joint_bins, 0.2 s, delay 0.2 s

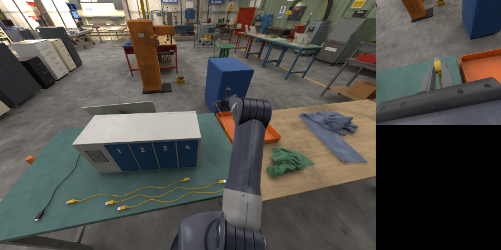R joints 16 55 55 52 29 115, 803 -127 194, 80 16 -58, 20 -98 0, 15. Torso joints 535. Base. Head -4 42. Camera 25 147 707, 74 -5 -67, -7 -100 0

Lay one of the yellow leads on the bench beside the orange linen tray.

123 148 117 142 117 116 0 128 128 128 128 128 128
